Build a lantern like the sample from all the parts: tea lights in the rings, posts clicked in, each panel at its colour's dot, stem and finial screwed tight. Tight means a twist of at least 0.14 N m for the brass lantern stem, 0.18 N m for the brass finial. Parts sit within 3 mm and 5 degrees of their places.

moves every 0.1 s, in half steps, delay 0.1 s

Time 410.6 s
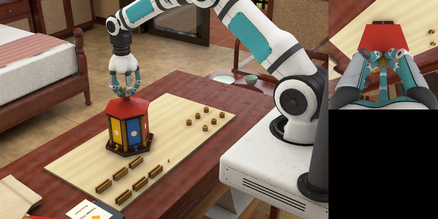C529 R461659579500600500584500446021t500481647i518494646m511515646r489515646l481494646e527558519

hold
Rt500509495i489504494m494490494r506491494l511502494
Rt500499500i499500500m500499500r500499500l501500500
Ri501500500m500501500r500501500l499500500
R497498504m500501500r500501500
Rt500500499i501500499m500500499l500500499
Rt500499499m501500499r500500499l500500499
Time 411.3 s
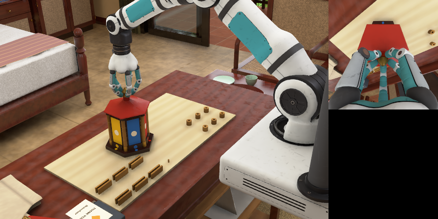C529 R461659579500600500584500446025t500479647i520494647m511517647r488517647l479494647e527557519

Rt500496499i504499499m503503499r497503499l497498499
Rt500496500i503499500l496498499
Rl497499500
Rm502502501r499502501l499500501
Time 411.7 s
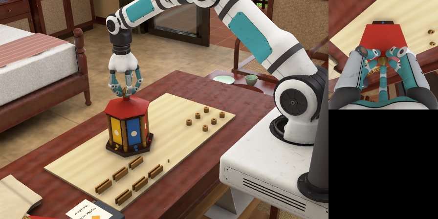C529 R461659579500600500584500445032t500475646i523493646m514519646r486519646l477492646e527557519

Ri501500501
hold
R497506504498482500500
R497506504498452500500
R497504504500426500500
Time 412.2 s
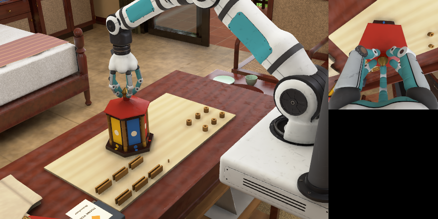C529 R461659579500600499589500455034t500474646i524493647m515520647r485520647l476492647e527558519

R495502503500408500500
R495502503500398500500
R497502504500396500500
R497502504500396500500
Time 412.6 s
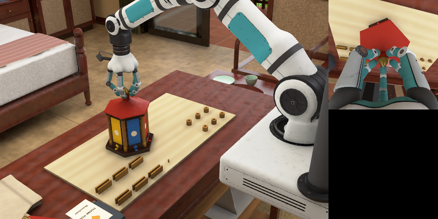C529 R461659579500600500594500533034t500474646i524493647m515520647r485521647l476492647e527558519

R497502504498398500500
R497504504498398500500
R497504504500396502500
R497502504500396502500
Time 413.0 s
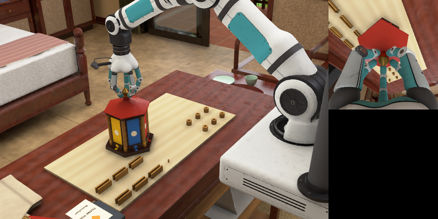C529 R461659579500600500543500590034t500474646i524493647m515520647r485521647l476492647e527558519

R497502504500396500500
R497504504500396500500
R497504504498396500500
R497502504498396500500
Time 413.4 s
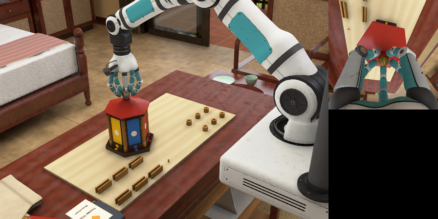C529 R461659579500600500476500597034t500474646i524493647m515520647r485521647l476492647e527557519

R497504504500396500500
R495502503500398500500
R495502503500398500500
R497504504500396500500
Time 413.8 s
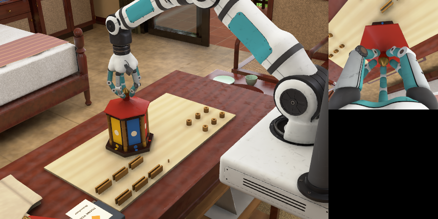C529 R461659579500600500414500552034t500474646i524493647m515520647r485521647l476492647e527558519

R497504504500396500500
R497502504500396500500
R497502504500396500500
R497502504500396500500
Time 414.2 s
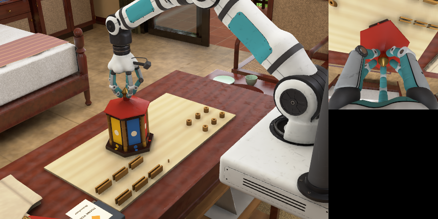C529 R461659579500600500406500466034t500474646i524493647m515520647r485521647l476492647e527557519

R497504504500398500500
R497504504500398500500
R497504504500396500500
R497502504500396500500
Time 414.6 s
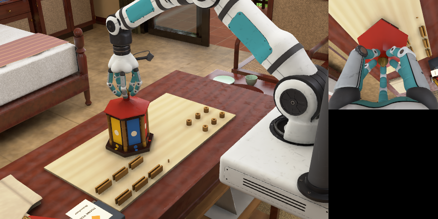C529 R461659579500600500449500414034t500474646i524493647m515520647r485521647l476492647e527557519

R497502504500396500500
R497502504500396500500
R497504504500400500500
R495504503500410500500
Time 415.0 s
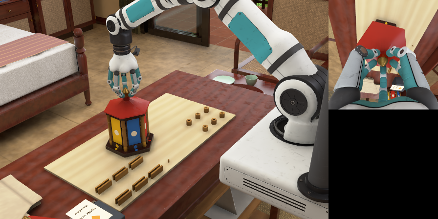C529 R461659579500600500534500406034t500474646i524493647m515520647r485521647l476492647e527557519

R495504503500430500500
R497502504500462500500
hold
hold
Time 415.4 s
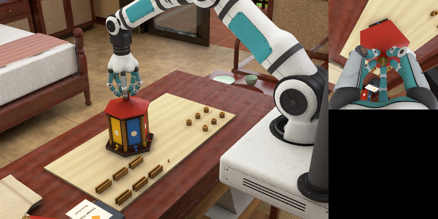C529 R461659579500600500563500422034t500474646i524493647m515520647r485521647l476492647e527557519

hold
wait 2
R495506503
hold
hold
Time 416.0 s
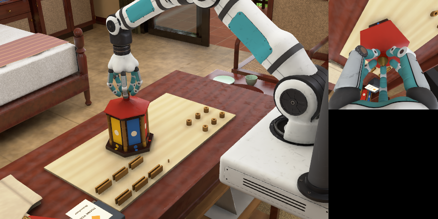C529 R461659579500600500563500422034t500474646i524493647m515520647r485521647l476492647e527557519

hold
Rt500502500i497501500m498498500r501498500l502501500
Rt500505500i495501500m497496500r503496500l505501500
Ri495501500m497496500r503496500
Rt500505500i494502500m497496500r503496500l505501500
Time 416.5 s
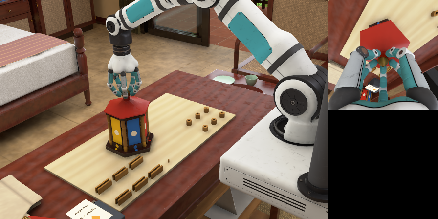C529 R461659579500600500563500422027t500478647i520493647m513517647r487518647l479493647e527558519

Rt500505500i494502500m497496500r503496500l505502500
Rt500501500i497501499m499498499r501498499l502501499
Rt500507496i489503493m494491494r506491494l510503494
Rt500513492i481506487m489485488r511484488l518506488
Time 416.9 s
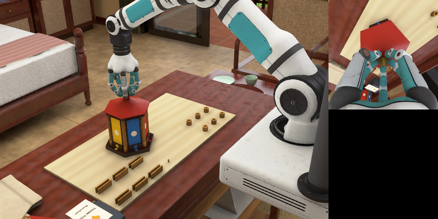C529 R461659579500600500563500422024t500479647i518494647m512516647r488516647l481494647e527558519

R497504504498510500500t500516491i477507485m486482486r514481486l522507486
R497502504498538500500i478507486m487483487r514483487
R497502504500568498500r513483487
R498502502500588498500
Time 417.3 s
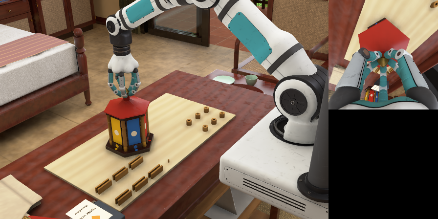C529 R461660579500600500539500408021t500481646i517494646m512514646r489515646l482495646e527558519

R498502502500600500500i479508487m486484488l522505487
R497502504500604500500
R497502504500604500500
R497502504500602500500
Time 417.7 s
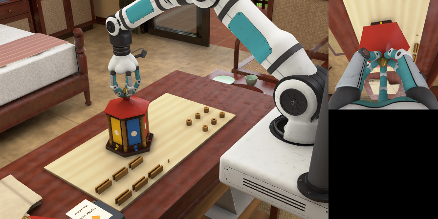C529 R461660579500600500464500407021t500481646i517494646m512514646r489515646l482495646e527558519

R497502504500602498500
R497502504500604498500
R497502504500604500500m485485488l522504487
R497502504500604500500
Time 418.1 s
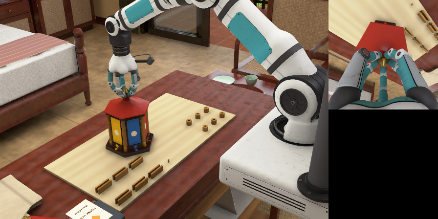C529 R461660579500600500408500460021t500481646i517494646m511514646r489515646l482495646e527558519

R499502504500604500500
R499502504500604500500
R497502504500604500500
R497500504500604500500
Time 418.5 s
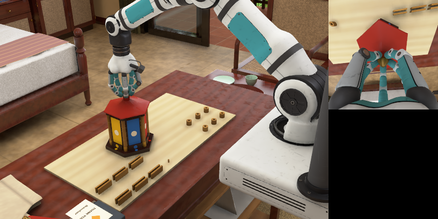C529 R461660579500600500404500527022t500481646i517495646m511515646r489515646l482494646e527558519

R499500504500604500500
R499502504500604500500
R499500504500604500500
R499500504500604500500
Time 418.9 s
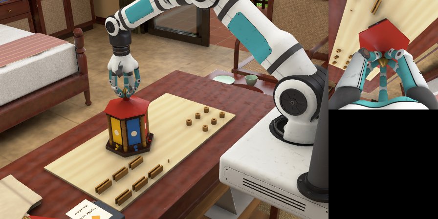C529 R461660579500600500452500588022t500481646i518495646m511515646r489515646l482494646e527558519

R497502504500604500500
R497500504500604500500
R500500502500604500500
R500500502500604500500
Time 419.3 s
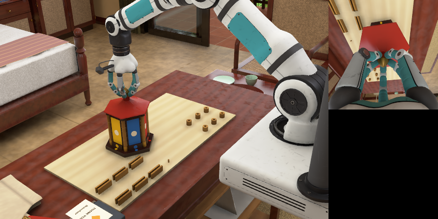C529 R461660579500600500538500593022t500481646i518495646m511515646r489515646l482494646e527558519

R497500504500604500500
R497500504500604500500
R498500502500604500500
R498500502500604500500
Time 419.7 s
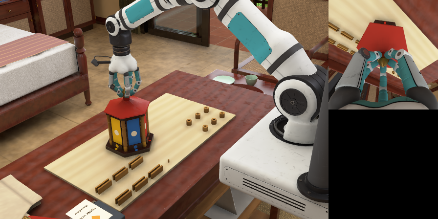C529 R461660579500600500588500547022t500481646i518495646m511515646r489515646l482494646e527558519

R498500502500604500500
R497500504500602500500
R497500504500592500500
R498500502498578500500
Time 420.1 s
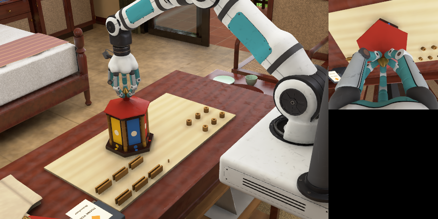C529 R461660579500600500596500472022t500481646i518495646m511515646r489515646l482494646e527558519

R498500502498548500500
R497500504500518498500
hold
R498500502
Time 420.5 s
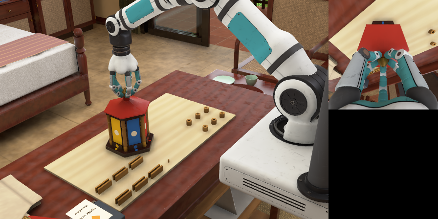C529 R461660579500600500584500445022t500481646i518495646m511515646r489515646l482494646e527558519

Rt500512493i483505489m488487490r511487490l518503490
Rt500505498i493502497m495495497r504495497l507501497
Rt500499500i501500500m500501500r500501500l499500500
hold
Rm500501500r500501500
Rt500500499i500500499m500501499r500501499l500500499
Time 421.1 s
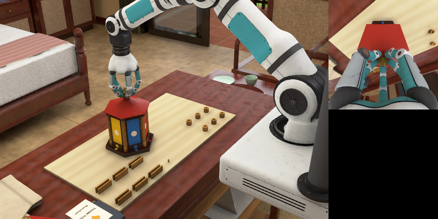C529 R461659579500600500584500445025t500478647i520494647m512516647r488517646l480493647e527558519

Rt500498499i502500499m501502499r498502499l498499499
Rt500497499i503499499m502503499r498503499l496499499
Rt500497499i503499499m502502500r498502500l497499500
Rt500499500i503499500m502502501
Rr499501501l499500501
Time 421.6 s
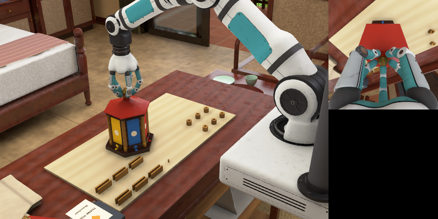C529 R461659579500600500584500446032t500475646i523493646m514519646r486519645l477492646e527558519

Rt500500501m501501501
R497504504500496500500r499501501
R497504504500472500500m501501500
R497504504500442500500
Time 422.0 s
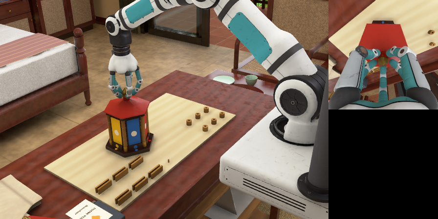C529 R461660579500600500588500453034t500475646i524492646m515520647r485520646l476492647e527558519

R497504504498418500500m500501500r500501500l499500500
R497504504498404500500
R497504506500398502500
R497502504500398502500
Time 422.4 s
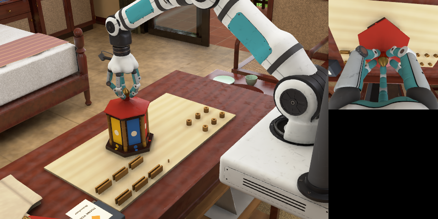C529 R461660579500600500599500511034t500475646i524492646m515521647r485521646l476492647e527558519

R497502504500398500500
R495502503498396498500
R495504503498396500500
R497504504500398500500
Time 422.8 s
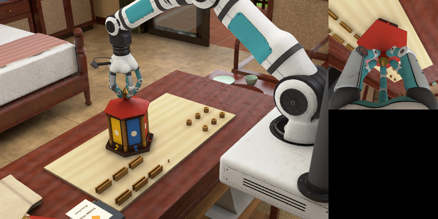C529 R461660579501600500563500578035t500475646i524492646m515521647r485521646l475492647e527558519

R497502504500398500500
R497502504498398500500
R497504504498398500500
R497502504500398500500
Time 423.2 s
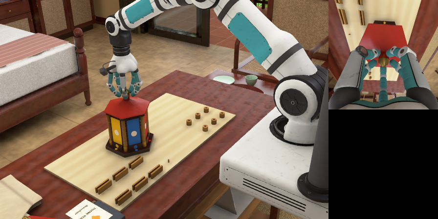C529 R461660579501600500480500598035t500475646i524492646m515521647r485521646l475492647e527558519

R497502504500398500500
R497502504500398500500
R497504504498398500500
R497504504498398500500
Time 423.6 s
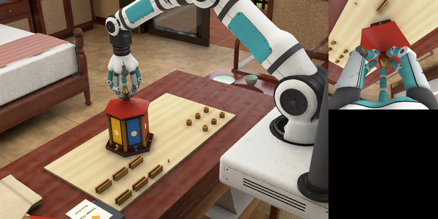C529 R461660579500600500423500564035t500475646i524492646m515521647r485521646l475492647e527558519

R497504504500396500500
R495502503500396500500
R495502503500400500500
R497504504498410500500
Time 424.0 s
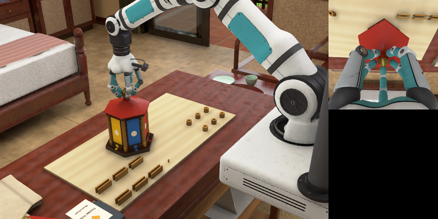C529 R461660579500600500402500482035t500475646i524492646m515521647r485521646l475492647e527558519

R497504504498424500500
R497504504500456500500
R497502504
R497502504500498500500
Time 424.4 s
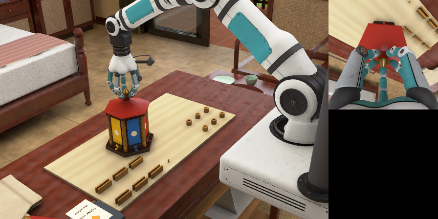C529 R461660579500600500414500448035t500475646i524492646m515521647r485521646l475492647e527558519

hold
hold
Rt500502500i500500501m499499500r501499500l502500500
Rt500505500i496501501m497496500r503496500l505501500
hold
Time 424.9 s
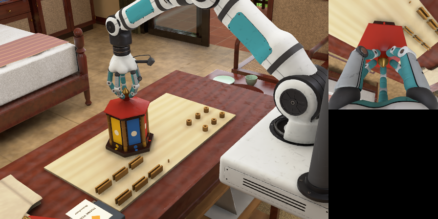C529 R461660579500600500415500448032t500477647i524493647m514520647r486520647l477492647e527558519

Rt500505500i495502500m497496500r503496500l505502500
Rt500505500i494502499m497496500r503496500l505502500
Rt500500499i494502500m497496500r500500499l505502500
Rt500501499i499500499m499498499r501498499l502501499
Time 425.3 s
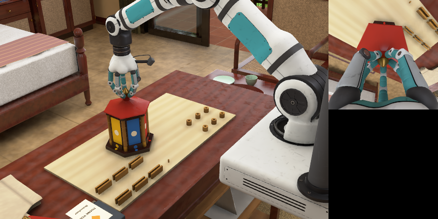C529 R461660579500600500415500448025t500480647i519494647m512517647r488518648l480493647e527558519

Rt500507497i491503495m494492495r506491495l510503495
Rt500514494i484505490m490486490r511484491l517506490
Rt500513494l517506490
R497502504500506500500r510486491
R497502504500532500500
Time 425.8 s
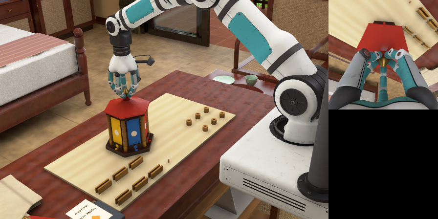C529 R461660579500600500414500448022t500482647i518495646m511515647r488517647l482494647e527558519

R497502504500562500500l516505491
R497502504500584500500
R497502504500598500500t500513493i483505490m488485489r510484490l518505489
R497502504500602500500t500515492i481506488m487484488r512482488l520506488
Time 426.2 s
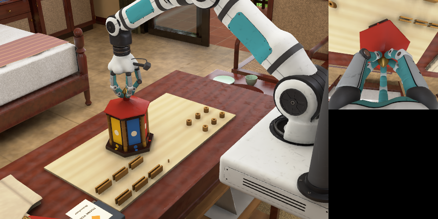C529 R461660579500600500400500506022t500482647i517494646m512515647r489517647l482494647e527558519

R497502504500602500500t500516491i479507487m485482486r513480487l522506486
R497502504500604500500
R497502504500604500500
R497502504500602500500
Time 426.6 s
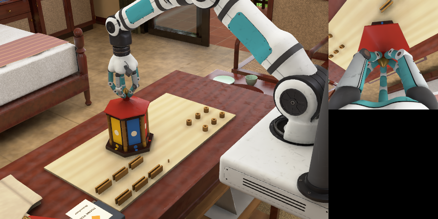C529 R461660579500600500434500575022t500482646i517495646m511515646r489516647l482494646e527558519

R497502504498602500500
R497502504498604500500
R497502504500604498500t500513493i482506490m486485489r511483489l519505489
R499502504500604498500t500516491i479508487m483483486r512481487l522505487
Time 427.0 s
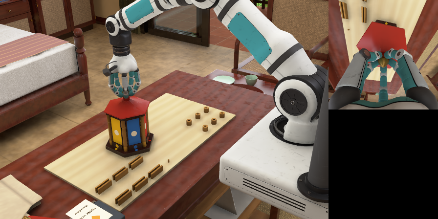C529 R461660579501600500506500600022t500482646i517493646m513514646r490517647l482496646e526558519

R499502504500604500500m482484486r511480487l522503487
R499502504500598500500i480510487r510480487
R499502504500586500500m481485486r509479487l523502487
R499502504500564500500
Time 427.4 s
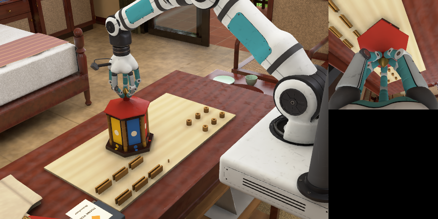C529 R461660579500600500565500576022t500482646i517493646m513514646r491517646l482496646e527558519

R499500504500532500500i480511487m480486486l523501487
R500502502500510498500
Ri480512486r508479487l523500486
hold
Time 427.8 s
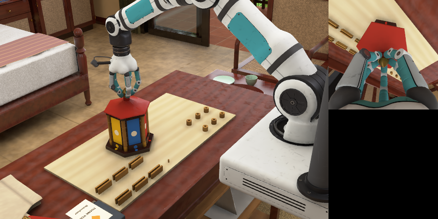C529 R461660579500600500580500560021t500482646i517493646m513514646r491517646l482496646e527558519

R499502504500514500500i481513487m479487486l524499487
R499502504500544500500
R499502504500572500500
R500502502500592500500
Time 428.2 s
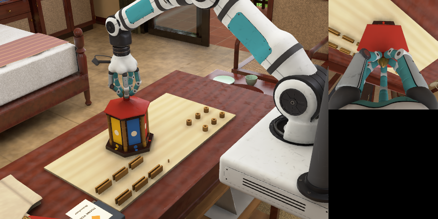C529 R461660579500600500594500534021t500482646i517493646m513514646r490517646l482495647e527558519

R500502502498598500500i481513487m479487486r507479487l524499486
R500502502498590500500
R497502504500568498500
R498502502500536498500i481514487m478488486l524497486
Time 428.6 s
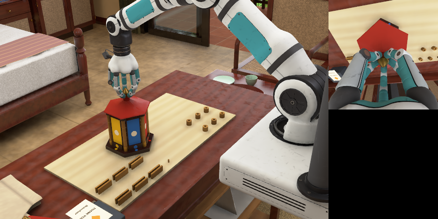C529 R461660579500600500597500476021t500482646i517493646m513514646r490516646l482495647e527558519

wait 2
Rt501514493i483512489m481489488r507482490l522498488
Rt500506497i493506496m492495496r502492496l509499496
Rt500499500i500501500m500501500r499500500l499500500
Ri501500500
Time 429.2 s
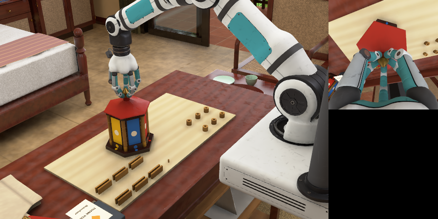C529 R461660579500600500595500468022t500481647i517493646m513514646r490516646l482495647e527558519

Rm500501500r500501500
Rt500500499i500501499m500501499r500501499l500499499
Rt500499499i501500499m500502499r499502499l498499499
R497502504t500495499i506499499m502506500r496504500l494497500
Rt500492499i508499499m503507500r495505500l493497500
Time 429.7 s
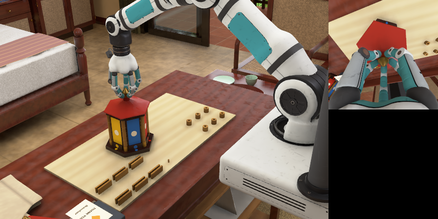C529 R461660579500600500594500467027t500478647i520491647m515516646r489518646l480494646e527558519

Ri507500500r496504501
Rt500497500i504500500m501503500l498499500
hold
Rr499500500
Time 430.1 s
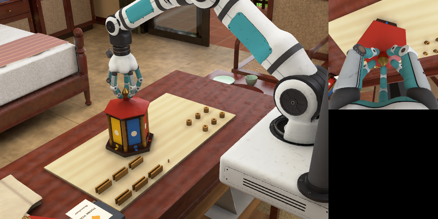C529 R461660579500600500594500467040t500471646i527491646m517522646r484523647l473492646e527558519

hold
R497502504
R497490504
R497472504
R497452504
R497440504
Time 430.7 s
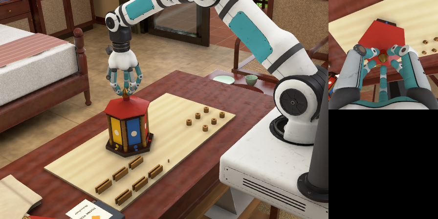C529 R461653579500600500594500467040t500471646i527491646m517522646r484523647l473492646e528556518

R497436504
R497438504
R495450503
R495466503
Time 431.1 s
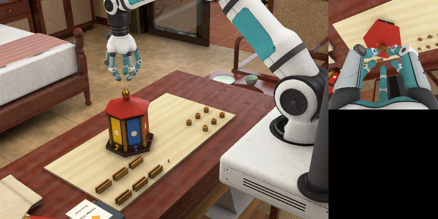C529 R461640579500600500594500467040t500472646i527491646m517522646r484523647l473492646e530552516

R497484504
R497496506
hold
hold
